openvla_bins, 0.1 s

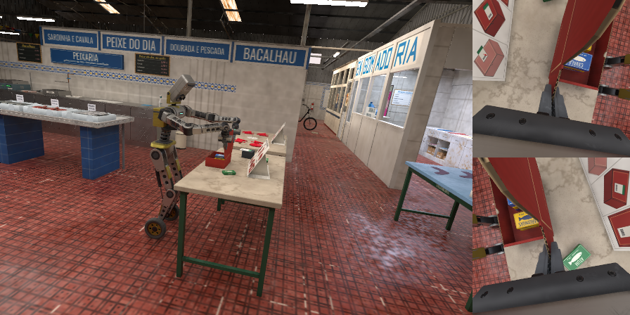R -92 -81 2217, -2 80 60, 97 15 -17, 3. L -31 -155 2511, -16 98 -11, -98 -14 15, 3. Base. Camera 711, 10 -96 -26

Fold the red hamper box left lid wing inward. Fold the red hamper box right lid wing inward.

126 128 129 126 142 132 10 126 128 128 130 114 124 10 128 128 128
